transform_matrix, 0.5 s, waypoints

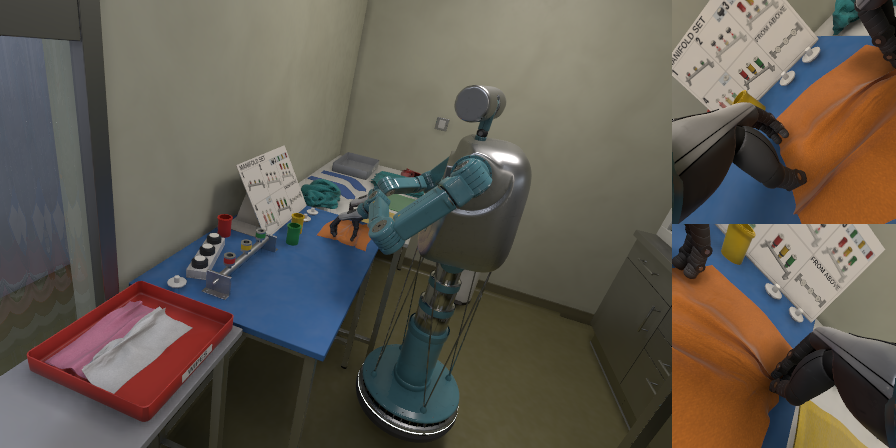R 447 -160 16, 1 0 -100, 100 2 1, 0, tips 15 32 123, 21 44 124, 4 45 124. L 438 35 24, 2 0 -100, -100 -2 -2, 57, tips 15 -11 125, 21 -82 125, 4 -82 125. Base. Camera 120 1441 724, 23 -88 -41, -93 -32 17
right matrix: -0.020 1.000 0.014 0.447 1.000 0.020 -0.001 -0.160 -0.001 0.014 -1.000 0.016; gripper: 0.000; thumb: 0.015 0.032 0.123; index: 0.021 0.044 0.124; middle: 0.004 0.045 0.124
left matrix: 0.020 -0.999 0.024 0.438 -1.000 -0.020 0.000 0.035 0.000 -0.025 -1.000 0.024; gripper: 0.057; thumb: 0.015 -0.011 0.125; index: 0.021 -0.082 0.125; middle: 0.004 -0.082 0.125
base: 0.000 0.000 0.000

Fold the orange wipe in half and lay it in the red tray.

right matrix: -0.019 1.000 0.014 0.447 1.000 0.019 -0.001 -0.159 -0.001 0.014 -1.000 0.013; thumb: 0.019 0.061 0.111; index: 0.018 0.027 0.113; middle: 0.005 0.036 0.119
left matrix: 0.020 -0.999 0.025 0.435 -1.000 -0.020 0.000 0.035 0.000 -0.025 -1.000 0.013; gripper: 0.056; index: 0.021 -0.083 0.125
